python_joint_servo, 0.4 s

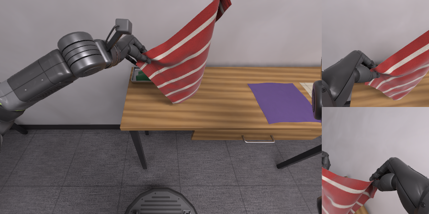R joints 81 35 -27 97 72 -81 10, 543 -146 1272, 36 33 -87, 69 54 49, 0, tips 12 42 124, 23 47 125, 4 51 126, -12 47 122, -27 49 109. L joints 71 41 -58 122 39 -68 93, 508 44 1099, 27 -62 -74, -96 -14 -23, 0, tips 14 -43 125, 22 -51 126, 8 -50 126, -13 -47 121, -28 -49 109. Torso joints 296. Base. Head 0 50. Camera 88 0 1379, 61 0 -79, 0 -100 0
right.servo_j([1.416, 0.608, -0.476, 1.693, 1.253, -1.417, 0.169])
right.gripper.move(0.000)
right.move_thumb(0.012, 0.042, 0.124)
right.move_index(0.023, 0.047, 0.125)
right.move_middle(0.004, 0.051, 0.126)
right.move_ring(-0.012, 0.047, 0.122)
right.move_little(-0.027, 0.049, 0.109)
left.servo_j([1.245, 0.722, -1.016, 2.136, 0.689, -1.194, 1.625])
left.gripper.move(0.000)
left.move_thumb(0.014, -0.043, 0.125)
left.move_index(0.022, -0.051, 0.126)
left.move_middle(0.008, -0.050, 0.126)
left.move_ring(-0.013, -0.047, 0.121)
left.move_little(-0.028, -0.049, 0.109)
torso.move(0.296)
base.move(0.000, 0.000, 0.000)
head.move(0.000, 0.872)

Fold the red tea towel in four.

right.servo_j([1.431, 0.653, -0.527, 1.854, 1.119, -1.529, 0.429])
right.move_thumb(0.018, 0.071, 0.111)
right.move_index(0.019, 0.032, 0.118)
right.move_middle(0.005, 0.041, 0.121)
right.move_ring(-0.012, 0.046, 0.122)
left.servo_j([1.469, 0.727, -1.006, 2.149, 0.876, -1.453, 1.470])
left.move_thumb(0.019, -0.075, 0.111)
left.move_index(0.019, -0.031, 0.117)
left.move_middle(0.005, -0.040, 0.121)
